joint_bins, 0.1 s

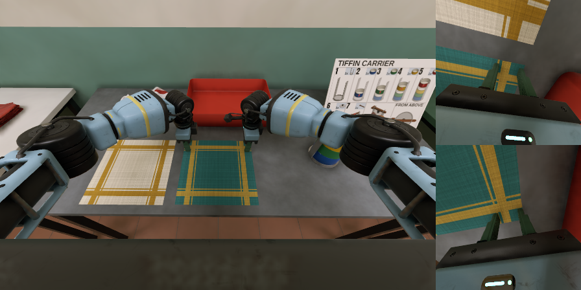R joints 95 15 -93 59 -100 76 -44, 592 -119 13, 0 0 -100, 100 0 0, 39. L joints 93 15 -89 58 -103 78 -46, 595 123 13, 0 0 -100, 100 -1 0, 40. Torso joints 454. Base. Head 0 52. Camera 159 0 562, 62 0 -79, 0 -100 0

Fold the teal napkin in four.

128 128 128 129 128 128 128 82 128 128 128 128 128 128 129 81 128 128 128 128 128 128
